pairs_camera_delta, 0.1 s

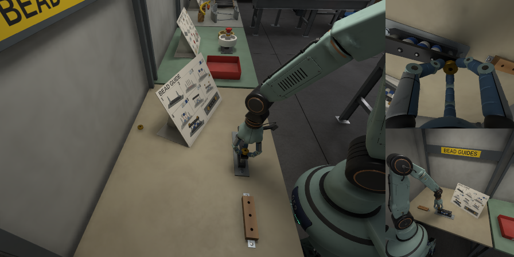R 207 87 756, 0 70 71, -30 68 -67, 24, tips 0 -19 146, 19 10 146, -17 10 146. Base. Camera 703, -1 -70 -71

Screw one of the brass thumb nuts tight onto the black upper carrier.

position x=+1 y=+1 z=-1 rotation rx=+0.2 ry=+20.4 rz=+20.6 grip=-14 thumb thumb_x=+0 thumb_y=+9 thumb_z=-4 index index_x=-11 index_y=-6 index_z=-5 middle middle_x=+11 middle_y=-7 middle_z=-6
